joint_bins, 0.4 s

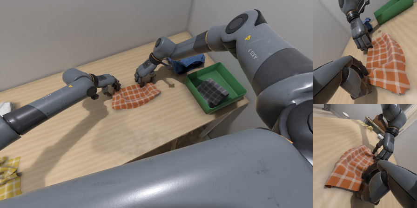R joints 75 37 -121 57 -9 43 69, 578 -89 18, 1 -1 -100, -10 100 -2, 37, tips 17 19 124, 26 71 125, 6 74 125, -15 75 122. L joints 40 49 -66 95 62 -37 -4, 563 97 21, 0 -1 -100, -56 83 0, 31, tips 17 -24 124, 26 -72 124, 6 -70 125, -15 -71 121. Torso joints 707. Base. Camera 111 -17 662, 44 -12 -89, -26 -96 0

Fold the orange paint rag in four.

127 131 128 128 128 130 126 135 128 129 128 129 132 127 128 128 128 128 130 128 126 131 128 130 128 129 128 110 128 128 128 128 128 128 128 125 127 128 127 127 128 128 128 128
